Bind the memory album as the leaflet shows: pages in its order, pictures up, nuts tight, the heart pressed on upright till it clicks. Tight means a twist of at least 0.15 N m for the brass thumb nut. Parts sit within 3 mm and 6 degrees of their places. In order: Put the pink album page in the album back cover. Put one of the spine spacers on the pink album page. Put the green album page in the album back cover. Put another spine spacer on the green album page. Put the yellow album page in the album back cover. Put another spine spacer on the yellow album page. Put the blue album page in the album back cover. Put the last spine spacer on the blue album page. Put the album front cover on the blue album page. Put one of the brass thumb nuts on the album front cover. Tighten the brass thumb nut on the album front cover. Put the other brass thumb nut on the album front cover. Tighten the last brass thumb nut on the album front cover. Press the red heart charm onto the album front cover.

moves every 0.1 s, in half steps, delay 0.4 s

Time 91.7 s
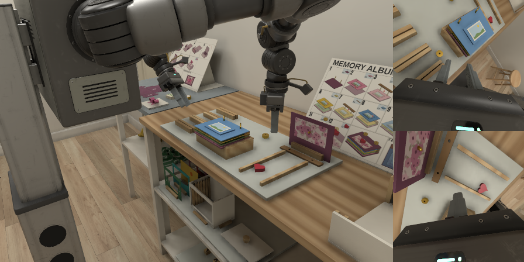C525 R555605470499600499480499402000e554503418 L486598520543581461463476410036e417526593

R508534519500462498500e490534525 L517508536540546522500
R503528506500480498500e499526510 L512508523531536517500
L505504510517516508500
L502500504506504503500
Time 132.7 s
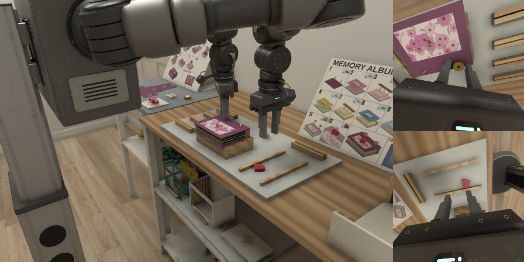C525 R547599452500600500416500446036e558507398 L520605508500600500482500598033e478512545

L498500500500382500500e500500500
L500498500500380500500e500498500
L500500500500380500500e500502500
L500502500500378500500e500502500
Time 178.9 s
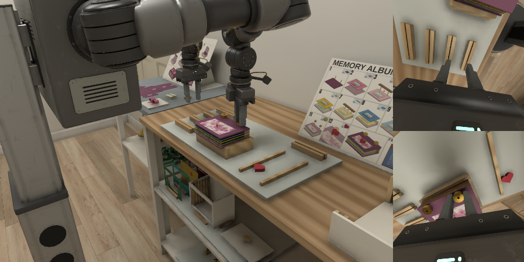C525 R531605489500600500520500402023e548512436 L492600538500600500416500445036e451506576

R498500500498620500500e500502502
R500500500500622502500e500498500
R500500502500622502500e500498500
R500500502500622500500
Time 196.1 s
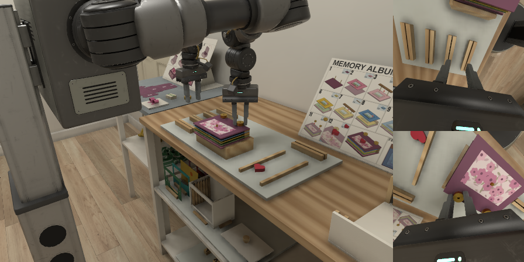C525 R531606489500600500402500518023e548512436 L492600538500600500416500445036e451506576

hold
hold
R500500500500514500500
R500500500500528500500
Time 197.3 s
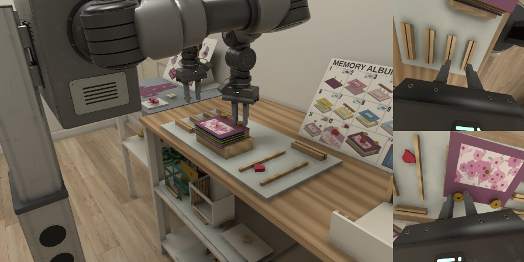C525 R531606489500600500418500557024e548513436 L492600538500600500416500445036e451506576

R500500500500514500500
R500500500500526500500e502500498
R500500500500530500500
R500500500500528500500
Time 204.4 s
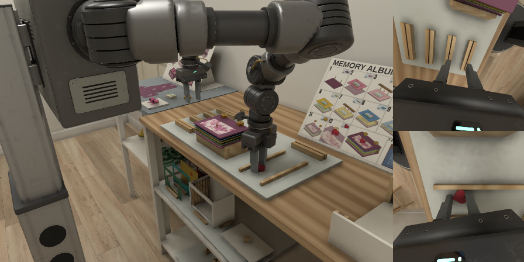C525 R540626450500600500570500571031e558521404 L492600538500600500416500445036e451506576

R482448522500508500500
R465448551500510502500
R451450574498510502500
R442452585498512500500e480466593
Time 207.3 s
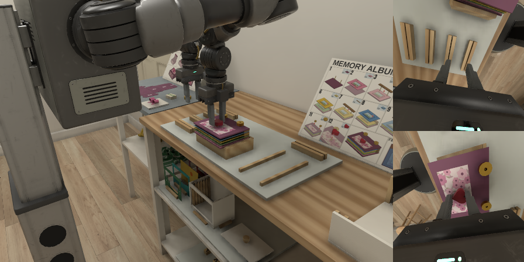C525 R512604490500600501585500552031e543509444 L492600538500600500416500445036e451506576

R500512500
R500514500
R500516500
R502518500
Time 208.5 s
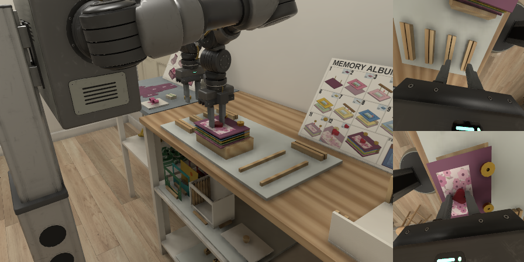C525 R512606490499600501585500552031e543510444 L492600538500600500416500445036e451506576

hold
hold
hold
R498496500
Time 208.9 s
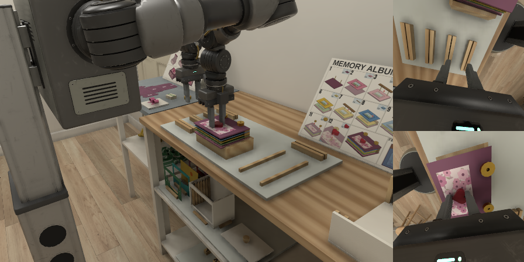C525 R512606490499600501585500553031e543510444 L492600538500600500416500445036e451506576

R500490500
R500480500
R500468500
R503462492
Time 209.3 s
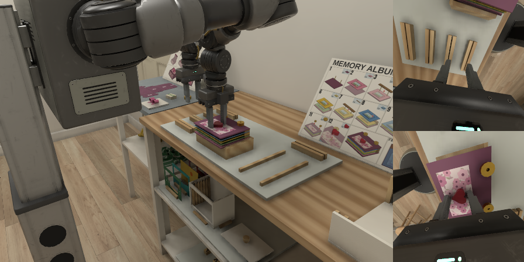C525 R512606490499600502585500553041e543510444 L492600538500600500416500445036e451506576

R510466473
R521466450
R531460428
R535454419
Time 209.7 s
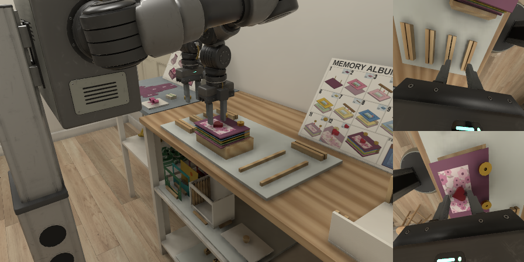C525 R512602490500600502585499553041e543507444 L492600538500600500416500445036e451506576

R533456423
R528462432
R523466442
R518472451e507472446
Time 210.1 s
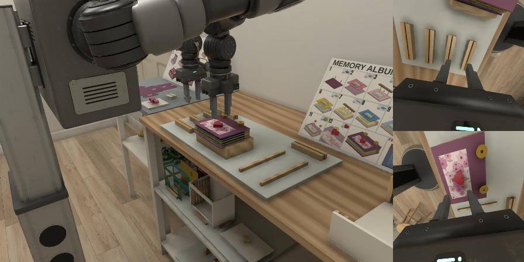C525 R516594481500600502585499553041e548501433 L492600538500600500416500445036e451506576

R515478463e502472460
R512486475e498476474
R505494488
hold
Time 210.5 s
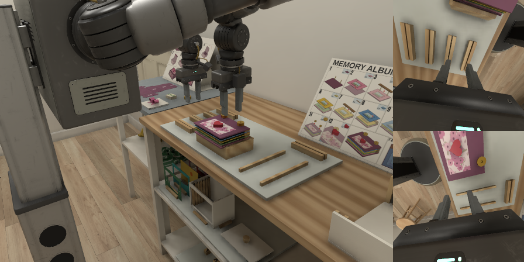C525 R522586466500600502585499553041e553495416 L492600538500600500416500445036e451506576

R500500500
hold
hold
hold
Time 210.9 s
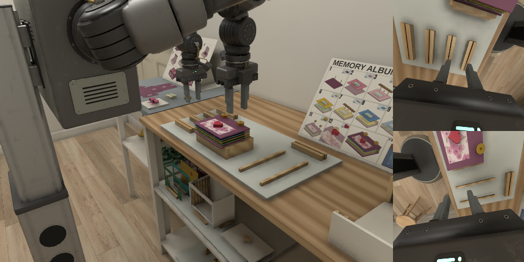C525 R525582460500600502585499553041e553490410 L492600538500600500416500445036e451506576

hold
hold
hold
hold
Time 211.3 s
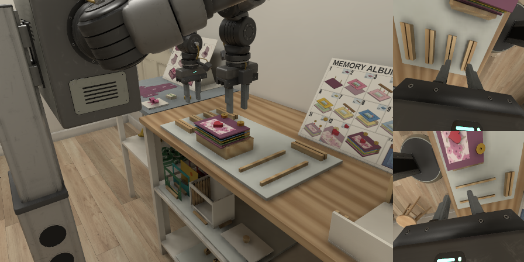C525 R525582460500600502585500553041e553490410 L492600538500600500416500445036e451506576

hold
hold
hold
hold
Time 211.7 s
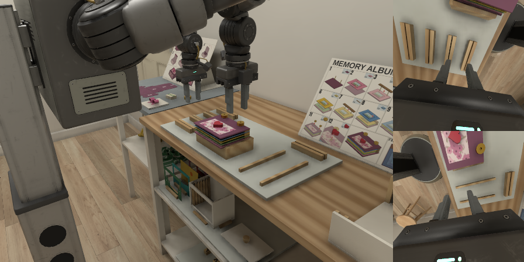C525 R525582460500600502585500553041e553490410 L492600538500600500416500445036e451506576

done
